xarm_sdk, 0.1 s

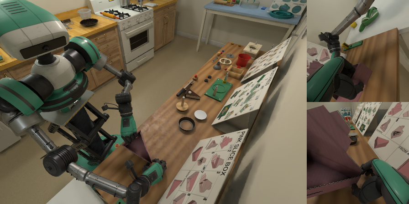R 579 -133 909, -40 48 -78, 72 69 5, 27, tips 18 35 120, 21 64 125, 4 91 125, -13 94 121, -28 95 107. L 445 -78 966, 17 -1 -99, -39 92 -7, 1, tips 16 -36 122, 16 -59 123, 6 -45 62, -10 -43 56, -22 -42 51. Base. Camera 712 -393 1658, -27 64 -72, 93 36 -2
right.set_servo_cartesian([578.9, -132.9, 909.5, 176.1, -38.2, 136.1])
right.set_gripper_position(241)
right.move_thumb(18.5, 35.4, 119.5)
right.move_index(21.4, 64.1, 124.9)
right.move_middle(3.7, 91.2, 125.0)
right.move_ring(-12.9, 94.3, 121.3)
right.move_little(-27.7, 94.6, 107.2)
left.set_servo_cartesian([444.6, -77.7, 966.2, -175.8, 8.9, -156.1])
left.set_gripper_position(8)
left.move_thumb(15.8, -35.9, 122.5)
left.move_index(15.9, -59.0, 123.5)
left.move_middle(6.3, -44.8, 62.3)
left.move_ring(-9.9, -43.3, 55.6)
left.move_little(-21.9, -41.9, 51.0)
base.move(0.0, 0.0, 0.0)

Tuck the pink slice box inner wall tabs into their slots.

right.set_servo_cartesian([578.7, -132.4, 908.9, 176.1, -38.2, 136.1])
right.set_gripper_position(219)
right.move_thumb(18.9, 36.9, 119.2)
right.move_index(21.3, 63.4, 124.8)
right.move_ring(-12.9, 94.3, 121.2)
right.move_little(-27.5, 94.5, 107.3)
left.set_servo_cartesian([444.7, -77.1, 968.2, -175.4, 11.5, -165.1])
left.set_gripper_position(0)
left.move_thumb(10.3, -45.9, 118.5)
left.move_index(17.9, -48.7, 119.6)
left.move_middle(6.3, -44.9, 62.3)
left.move_ring(-10.1, -43.6, 55.4)
left.move_little(-21.3, -41.1, 51.4)
